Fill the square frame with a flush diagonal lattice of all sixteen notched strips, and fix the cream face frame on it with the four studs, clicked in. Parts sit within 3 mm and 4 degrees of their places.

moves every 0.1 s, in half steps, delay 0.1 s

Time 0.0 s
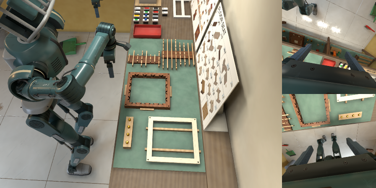C552 R463721462500600500505500400110e435676393 L426744611499600500494500600110e353699616

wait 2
L506502500501502498500
L515502500505504495500
L525504500506506490500
L535506499507510488500
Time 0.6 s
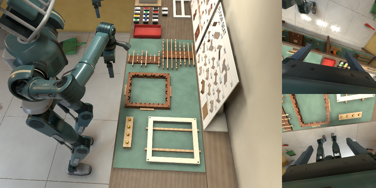C552 R463721462500600500505500400110e435676393 L429745612502600503496498600110e353699616

L545506499510512483500
L555504496513516478500
L566500492516520475500
L575496485517522471500
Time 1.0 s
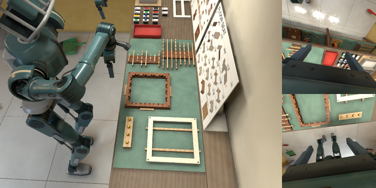C552 R463721462500600500505500400110e435676393 L439746611516598510506489599110e356701617

L584492481518526466500
L589484475520530464500
L593474466523532459500
L593468458526536456500
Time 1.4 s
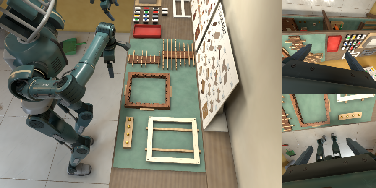C552 R463721462500600500505500400110e435676393 L457743607542589518521472594110e362706618

L585462454528538458500
L576460452533540459500
L566460452540540461500
L556462453546540463500
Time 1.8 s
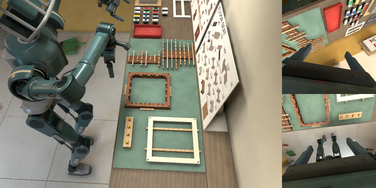C552 R463721462500600500505500400110e435676393 L475735597572567519533443576110e369711619

L544464454552538468500
L533466452556540469500
L525466444558540469500
L516466434560540468500
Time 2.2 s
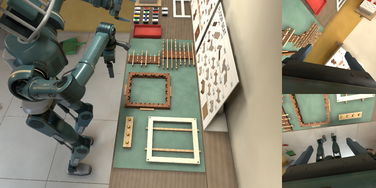C552 R463721462500600500505500400110e435676393 L484727587590540516533413536110e373714619

L512466418562544468500
L504468402559552464500
L494480394545558466500
L484496403525558477500
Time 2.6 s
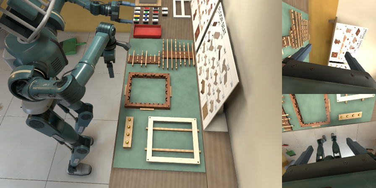C552 R463722462500600500505500400110e435676393 L486721568599514493513402486110e374717619

L475508420510554489500
L468516432501554498500
L460524438500554502500
L449528445499552504500
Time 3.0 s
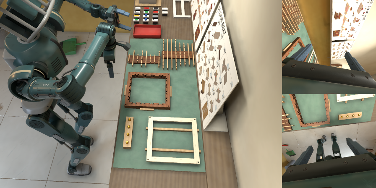C552 R463721462500600500505500400110e435676393 L481723550589508455497403477110e372715619

L442530451501552506500
L435530457507552502500e490494501
L432530461514554497500e496500501
L434532467526558489500e506506500
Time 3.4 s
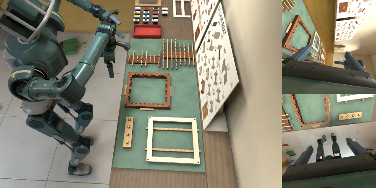C552 R463722462500600500505500400110e435676393 L468730540566513426490404475110e369712619

L440540476540560479500
L450550488550558471500
Re500500502 L462560504554556470500e529514499
L474562519557550473500e533508500
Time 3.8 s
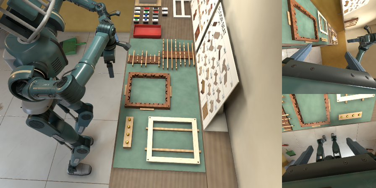C552 R463721462500600500505500400110e435676393 L457738536534530411462418458110e371715619

L478574536565552473500e539506500
L487574553565546479500e537502499
L495564563560538485500e532500498
L503552569557532490500e532500496
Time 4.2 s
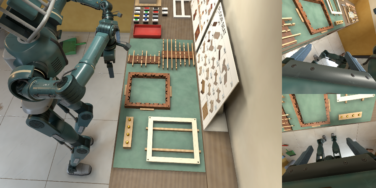C552 R463721462500600500505500400110e435676393 L453752544513563424434448446110e378716619

L507544577556526492500e528498497
L510534580552522495500e526496496
L512524580549518498500e524498496
L513516577546514501500e524494498
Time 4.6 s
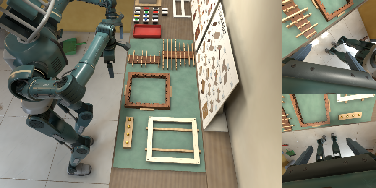C552 R463721462500600500505500400110e435676393 L455761561505588453421474444110e383715618

L512510573544510501500
L510502565537508501500
L509498562533506502500
L509494553529504501500
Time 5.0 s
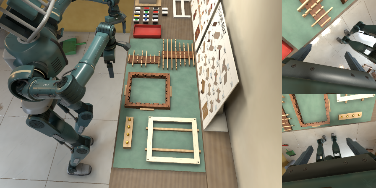C552 R463721462500600500505500400110e435676393 L457763576501598481417490445110e388714617

L507492544525502500500
L504492534519502501500
L502494524513502501500
L502496514508500500500
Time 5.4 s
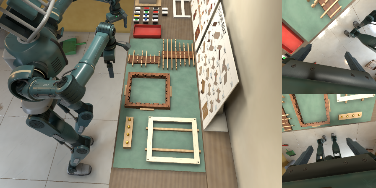C552 R463721462500600500505500400110e435676393 L458761584500600496416498445110e390714617

L501498506504500501500
hold
hold
hold
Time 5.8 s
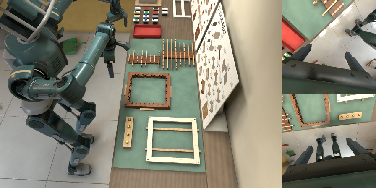C552 R463721462500600500505500400110e435676393 L459761586500600500416500446110e391714616

B500500499
B501503494
B504509484
B506515472
B509520461
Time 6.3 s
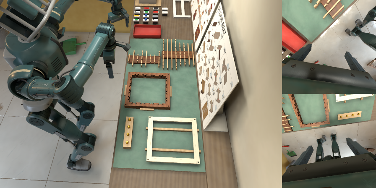C552 R463721461500600500502500400110e434676393 L463761585500600500414500448110e394714617

B511524453
L500500500 B513528446
B514531439
B515533435
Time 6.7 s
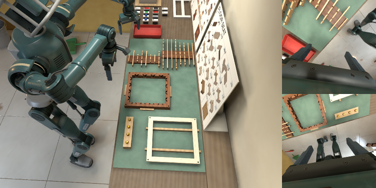C552 R463721457500600500487500401110e425676394 L481761580500600500408500461110e416714622

B516535432
B516535431
B516534432
B515533435
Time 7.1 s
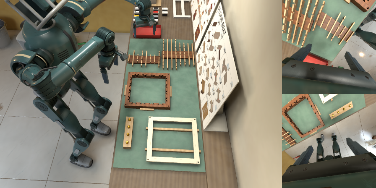C552 R462721452500600500467500406110e412676398 L505761569500600500402500481110e449714623

B514531439
B513528446
B511523455
B508519463
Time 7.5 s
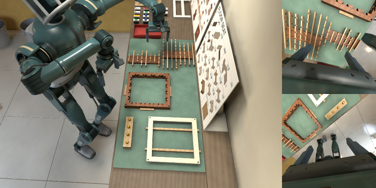C552 R461721448500600500451500413110e402676404 L523761555500600500400500498110e479714618

B505514472
B503508484
hold
hold
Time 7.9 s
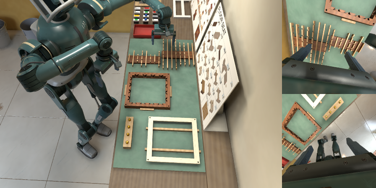C552 R460721446500600500445500417110e397676407 L530761549500600500400500506110e493714613

hold
hold
hold
hold
hold
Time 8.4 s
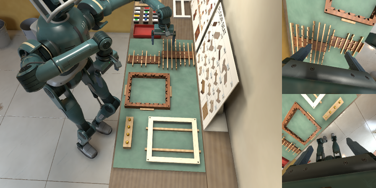C552 R460721446500600500445500417110e397676407 L530761549500600500400500505110e493714613

R492500494 L502508508500500500460
R484500486 L504520516500500500460
R473500474 L505538530500500500460
R464500464 L507556544500500500460
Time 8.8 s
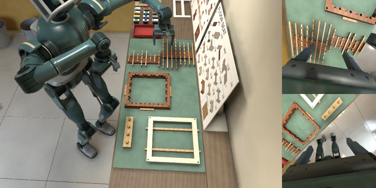C552 R458722444500600500445500417110e395677406 L530764551500600500400500506091e492714614

R459500459 L510570555500500500460
R456498457 L513578559500502500460
R456498457e446512483 L510576547500502500460
R456500457e447512485 L505566528500500500460
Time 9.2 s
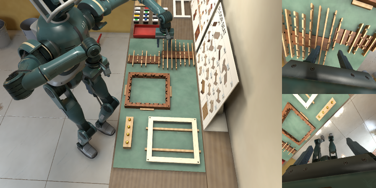C552 R449721435500600500445500417110e386680401 L533779563500600500400500506055e487716620

R456500456e447516485 L503550514500500500468
R456500457e447518487 L501532504
R456500457 L500518500
R456500457 L500510500
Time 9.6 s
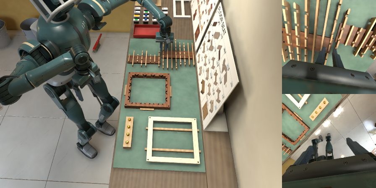C552 R439721426500600500445500416110e374683398 L533789565499600500400499507019e486717621

R456500457
R457500459 L500502498
R459500461
R464500464 L500500500
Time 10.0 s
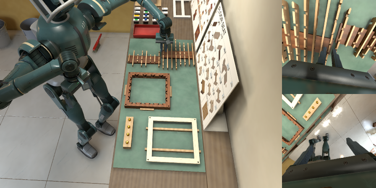C552 R430721417500600500445500417110e363689396 L533790565500600500400500506018e486718621

R472500472
R483500484
R492500494
hold
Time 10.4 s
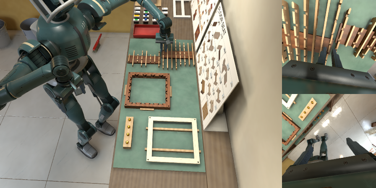C552 R425722412500600500445500417110e357692395 L533790565500600500400500506018e486718621

R500500500
hold
L500502500
L500508500
L500514500
L499522502500498498500
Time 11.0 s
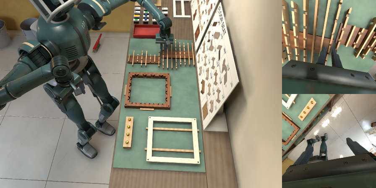C552 R425722412500600500445500417110e357692395 L533791565500600500400500506018e486718621

L499526502
L499522502
L500516502
hold
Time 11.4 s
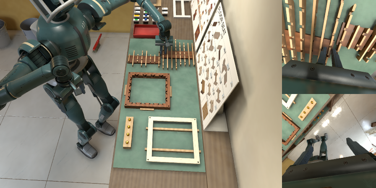C552 R425722412500600500445500417110e357692395 L533795566501600500400501505018e486718620

hold
L500500498500500500482
hold
hold
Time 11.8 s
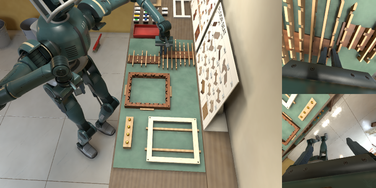C552 R425722412500600500445500417110e357692395 L533796566500600500400501505011e486719620

hold
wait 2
L500490500
L500476500
L496460493500502500500
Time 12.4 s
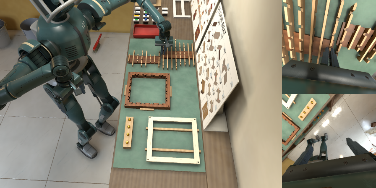C552 R425722412500600500445500417110e357692395 L533795565500600500400500506005e486719620

L490450478500508500500
L480464445502518500500
L468488415502526500500
L462500400500530500500e543510450
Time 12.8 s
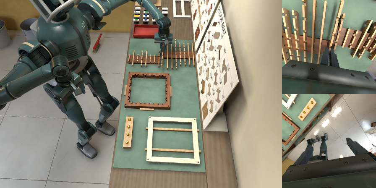C552 R424721412500600500445500417110e357692395 L531787560501600500401501512005e487718619

L460500401500530502500e544504446
L461500403500530500500e544508437
L460500401500530500500
L460500401500530500500
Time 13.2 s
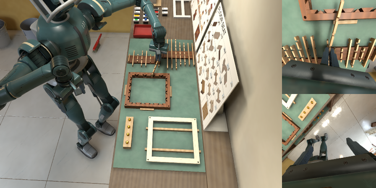C552 R425722412500600500445500417110e357692395 L522787539501600501406500534005e497720608

L460500399500530500500
L460500399500530500500
L463500402500530500500
L463500402500530500500
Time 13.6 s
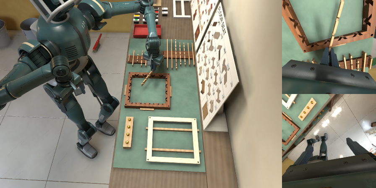C552 R425722412500600500445500417110e357692395 L514787517501600501416500554005e505723590

L464500408498528500500
L470498421498524500500
L476500436500520500500
L483504457500514500500
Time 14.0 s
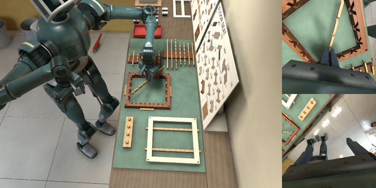C552 R425722412500600500445500417110e357692395 L506787498501600501429500570005e508725572

L490510476500508500500e500500477
L496510491e500500492
R500500500 L500508498e500502500
hold
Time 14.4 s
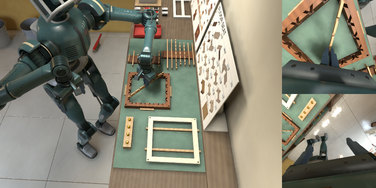C552 R425721412500600500445500417110e357692395 L504788491501600501434500575005e509726565

L500502500
hold
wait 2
L498506500498500500500
L498510499496498501500
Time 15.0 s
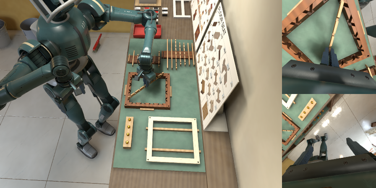C552 R425722412500600500445500417110e357692395 L504789491501600501434500575005e509726565

L498510500
L500506500
L498504500
L499502502
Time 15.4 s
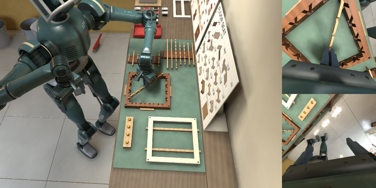C552 R425721412500600500445500417110e357692395 L503791491500600499433501575005e508727566

L499502504
L499502502
L498502500
L500504498
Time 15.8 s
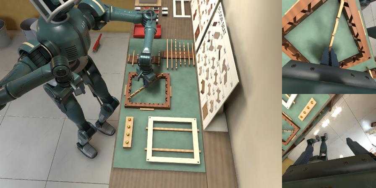C552 R425722412500600500445500417110e357692395 L503791491501600499433501575005e508727566

hold
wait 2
L500502500
L500506500
L500512500
